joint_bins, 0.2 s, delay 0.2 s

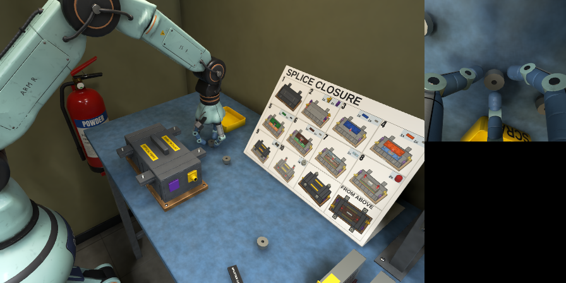R joints -2 36 87 0 48 -92, 545 15 26, 0 0 -100, -6 100 0, 34, tips 0 -25 146, 22 13 147, -22 12 147. Torso joints 259. Base. Camera 121 -600 581, 46 66 -60, 81 -59 -2

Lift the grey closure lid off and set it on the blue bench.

128 126 127 128 131 128 61 128 128 128 128 128 128 128 128 128 128 128 128 128
